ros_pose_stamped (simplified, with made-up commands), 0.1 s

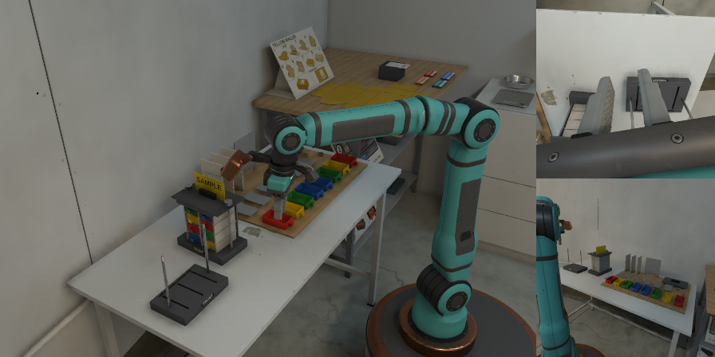R 559 279 316, 7 0 -100, 10 99 0, 26. Base. Camera 350 1400 1045, 18 -86 -48, -98 -20 -2
pose: {position: {x: 0.5594, y: 0.2787, z: 0.3164}, orientation: {x: 0.052, y: 0.998, z: 0.000, w: 0.034}}
gripper: {position: 0.0256}
base: {forward: 0.0000, left: 0.0000, turn_left: 0.000}

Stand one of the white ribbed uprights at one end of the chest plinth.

pose: {position: {x: 0.5959, y: 0.2186, z: 0.3127}, orientation: {x: 0.069, y: 0.996, z: -0.004, w: 0.050}}
base: {forward: -0.0001, left: 0.0000, turn_left: 0.000}
